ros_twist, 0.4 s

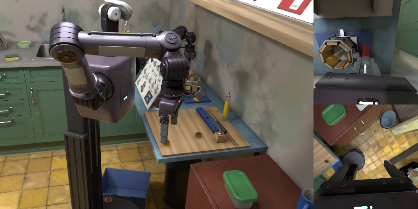R 406 -311 344, 0 0 -100, 0 -100 0, 110. L 241 815 152, 0 0 -100, -42 91 0, 25. Base. Camera 586 -1090 842, -25 85 -46, 95 30 5

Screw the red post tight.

right_twist: {linear: {x: 0.000, y: 0.000, z: 0.000}, angular: {x: 0.00, y: 0.00, z: 0.00}}
right_gripper: {position: 0.110}
left_twist: {linear: {x: 0.000, y: -0.001, z: 0.000}, angular: {x: 0.00, y: 0.00, z: 0.00}}
left_gripper: {position: 0.036}
cmd_vel: {linear: {x: 0.000, y: 0.000}, angular: {z: 0.000}}
